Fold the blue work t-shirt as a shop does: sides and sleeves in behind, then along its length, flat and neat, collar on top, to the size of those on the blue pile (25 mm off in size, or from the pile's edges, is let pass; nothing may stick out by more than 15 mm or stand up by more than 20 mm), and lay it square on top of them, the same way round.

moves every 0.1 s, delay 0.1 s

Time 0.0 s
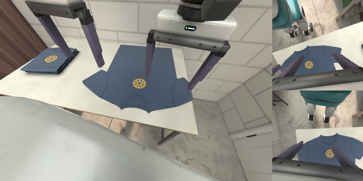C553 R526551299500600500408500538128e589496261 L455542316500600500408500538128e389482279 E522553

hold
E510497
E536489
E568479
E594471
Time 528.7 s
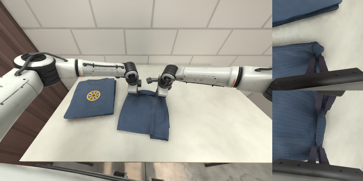C546 R535616353498594535514465593009e591528283 L500616358511593534511465593011e425533306 E508546

R501469498503499499500 L499470499503501500500
R500470498503499499500 L500470498503501501500
R500470498503499498500 L500470498504501501500
R500470497504500498500 L500471498504501500500
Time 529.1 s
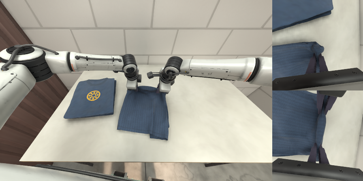C546 R535605352499592539513462592009e594523281 L499605357511592537513462592011e423529306 E508546

R499470496504500499500 L499471497504500500500e495483497
R499471496504499499500 L499470496504500500500e495480496
R500471496504499498500 L499470495505501501500e495483496
R500471496504499498500 L500471496505501501500e495485496
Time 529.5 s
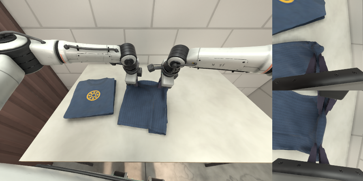C546 R535589350500590545511456589009e596514278 L499589356512589543514455588011e420519304 E508546

R499471496505499498500 L500471496504500500500
R499471497505500498500 L500470496504500500500
R498470497505500498500e501483493 L499470497506501500500
R498470496506499498500e502482492 L498471497507501500500
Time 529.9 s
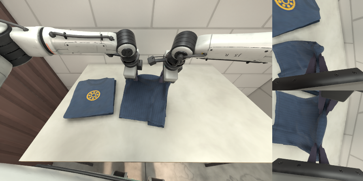C546 R535576349503586551509449586009e597508276 L499576354512586549515449585011e418513302 E508546

R498470496507499498500 L498471497507501500500
R498471497507499499500 L498470496507501500500
R498471497506499499500 L497470497507501500500
R497470498506499498500 L497470498507501500500
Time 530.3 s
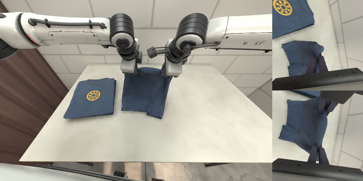C546 R534563347503581559506441581009e598502272 L498563352513581558516441579011e415508299 E508546

R496471498507499498500 L497471498506501500500
R496471499507499498500 L497471499507500500500e495485492
R497470500507499498500 L497470500507500500500
R497470500506499498500 L497470500507501500500
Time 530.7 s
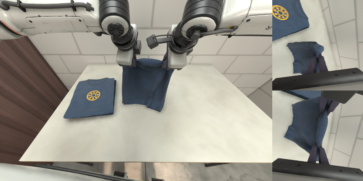C546 R532550347505575566503433575009e597496270 L497550352513574565517433572011e413502296 E508546

R496470501506499498500e496486493 L496471500506501500500
R495471501507500498500e495486494 L495471501507501500500
R495471501507500498500e495487495 L495470501507501500500
R495471501507499498500e495488495 L495470501507500500500
